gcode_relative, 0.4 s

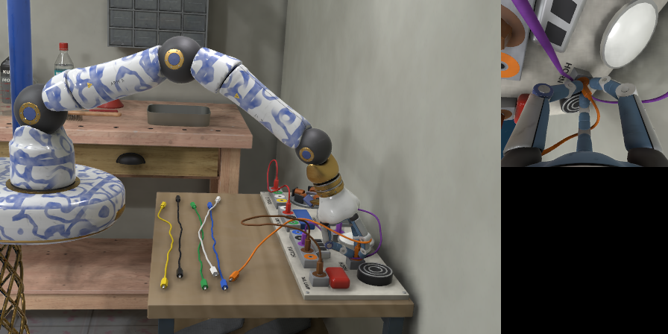R 767 -27 49, 43 11 -89, 87 21 45, 15, tips 0 -11 143, 15 9 146, -16 9 146. Base. Camera 665 -1264 562, -10 96 -27, 99 13 6

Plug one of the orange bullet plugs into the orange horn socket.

G91 G1 X-8.3 Y-1.4 Z16.3 A0.0 B0.0 C0.0 S44.3
M100 (thumb) 0.0 -17.2 1.2
M100 (index) 6.2 4.0 0.2
M100 (middle) -10.1 6.8 0.3
